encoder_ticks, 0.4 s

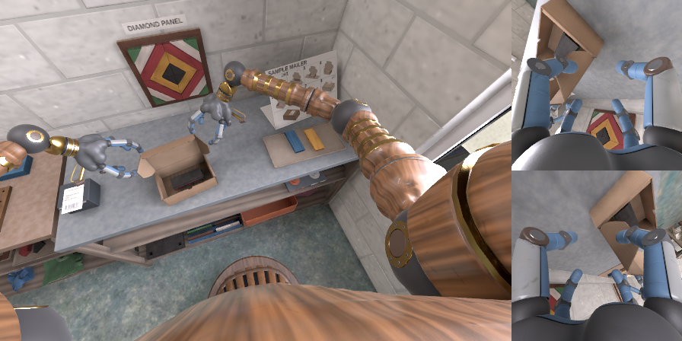R joints 27 64 -82 79 88 -70 -60, 737 62 1004, -8 54 -84, -25 81 54, 101, tips 0 -60 179, 60 0 179, 0 60 179, -59 0 179. L joints 77 77 -104 100 101 -56 -61, 656 377 1004, 20 -51 -84, -18 82 -54, 100, tips 0 59 179, 60 0 179, 0 -60 179, -60 0 179. Torso joints 465. Base. Camera 103 -12 1693, 49 -11 -86, -22 -97 0
2350,2776,1109,2946,3052,1251,1368,101,0,-60,179,60,0,179,0,60,179,-59,0,179,2929,2928,865,3185,3202,1409,1349,100,0,59,179,60,0,179,0,-60,179,-60,0,179,465,0,0,2048

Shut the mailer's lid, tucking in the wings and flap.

2345,2774,1108,2954,3047,1252,1375,100,0,-60,179,61,1,179,0,60,179,-59,0,179,2932,2930,858,3204,3190,1421,1372,100,0,59,179,60,-1,179,-1,-60,179,-60,1,179,465,0,0,2048
